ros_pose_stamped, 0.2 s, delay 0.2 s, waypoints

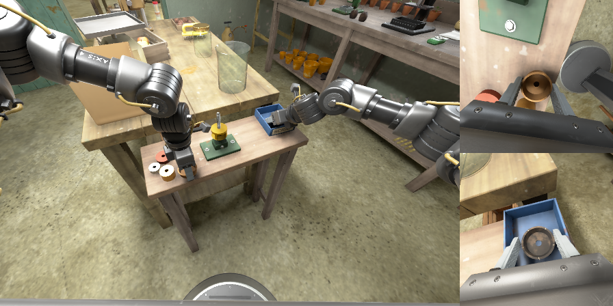R 723 -181 27, 67 24 -70, 34 -94 0, 66. L 478 141 16, 0 0 -100, -91 -41 0, 56. Camera 128 0 499, 66 1 -76, 1 -100 0
right_pose: {position: {x: 0.7228, y: -0.1812, z: 0.0272}, orientation: {x: -0.909, y: -0.159, z: -0.379, w: 0.066}}
right_gripper: {position: 0.0662}
left_pose: {position: {x: 0.4775, y: 0.1407, z: 0.0162}, orientation: {x: 0.839, y: -0.543, z: 0.000, w: 0.001}}
left_gripper: {position: 0.0564}

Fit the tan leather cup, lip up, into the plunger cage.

right_pose: {position: {x: 0.7137, y: -0.1805, z: 0.0509}, orientation: {x: -0.909, y: -0.161, z: -0.378, w: 0.069}}
left_pose: {position: {x: 0.4773, y: 0.1409, z: 0.0458}, orientation: {x: 0.840, y: -0.543, z: 0.001, w: 0.001}}
left_gripper: {position: 0.0525}
